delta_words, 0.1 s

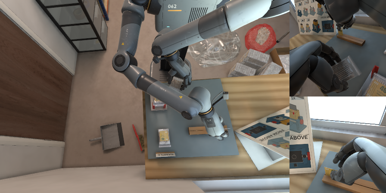R 303 698 94, 61 79 3, 4 1 -100, 18, tips 17 29 124, 25 64 125, 6 63 125, -13 40 67. L 106 665 302, -14 94 -32, -90 1 44, 48, tips 17 -13 124, 26 -77 125, 6 -77 125, -15 -77 121. Base. Camera 786, -7 94 34, 100 7 0

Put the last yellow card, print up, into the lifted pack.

R right 15 down 18 tipaway 0 close 8t500503499i500498499m500498499r500500499 L right 0 close 15t501480497i499511498m500507499r501503500 B500500500
